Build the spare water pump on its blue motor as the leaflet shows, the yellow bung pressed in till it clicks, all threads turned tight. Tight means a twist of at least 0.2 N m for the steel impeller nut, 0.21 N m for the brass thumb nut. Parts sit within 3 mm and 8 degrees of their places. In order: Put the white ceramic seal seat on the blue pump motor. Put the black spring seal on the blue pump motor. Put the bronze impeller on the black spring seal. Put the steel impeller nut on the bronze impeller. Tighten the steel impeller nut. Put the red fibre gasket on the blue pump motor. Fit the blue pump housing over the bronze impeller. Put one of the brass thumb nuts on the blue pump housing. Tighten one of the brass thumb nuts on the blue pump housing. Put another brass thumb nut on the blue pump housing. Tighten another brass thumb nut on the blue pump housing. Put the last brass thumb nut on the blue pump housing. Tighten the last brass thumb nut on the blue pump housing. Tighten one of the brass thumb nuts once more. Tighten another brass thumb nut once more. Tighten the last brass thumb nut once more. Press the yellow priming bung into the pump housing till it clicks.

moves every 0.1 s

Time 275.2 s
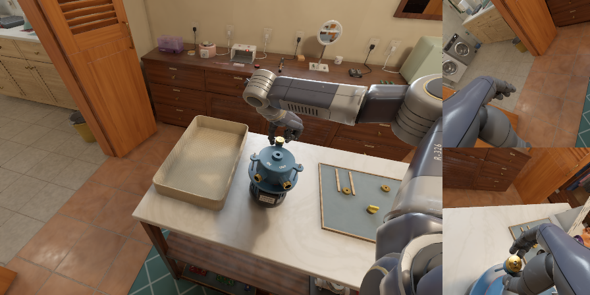C545 R544611374500600500593500537034t516521624i524570626m506570626r490540565l478539558e584550323 L374585297500600500554501416096t515512623i521394624m504394625r487393622l472396602e376571211 E488545

R501502502500499500500r500500501
R501502502500483500500
R501502502500462500500e526486480
R502502501500451501500e536498473
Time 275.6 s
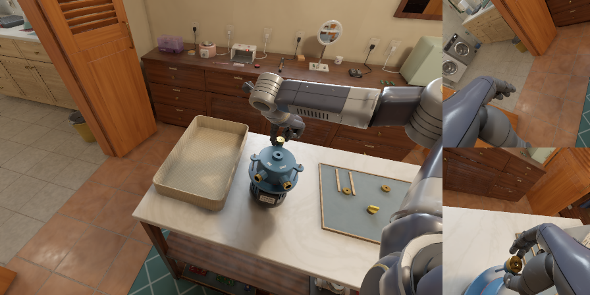C545 R544611374500600500579500562032t515524624i524570626m506570626r490540566l479539559e591548319 L374586297500600500554500416096t515512623i521394624m504394625r487393622l472396602e376571211 E488545

R501502500499448501500
R501503501500448500500
R500503502500448500500e532504465
R500502502500452501500
